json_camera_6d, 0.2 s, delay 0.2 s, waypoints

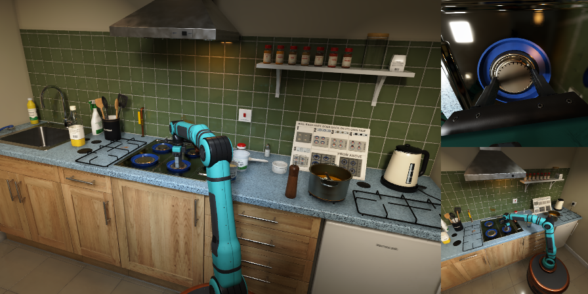R -253 98 1698, -3 93 36, 10 -35 93, 66. Base. Camera 720, 3 -93 -36
{"arm": {"position": [-0.253, 0.098, 1.698], "rotation": [-0.995, -0.063, 0.083, 0.100, -0.353, 0.930], "gripper": 0.066}, "base": [0.000, 0.000, 0.000]}

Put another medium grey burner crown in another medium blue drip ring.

{"arm": {"position": [-0.253, 0.098, 1.698], "rotation": [-0.994, -0.072, 0.088, 0.107, -0.346, 0.932], "gripper": 0.076}, "base": [0.000, -0.001, 0.000]}
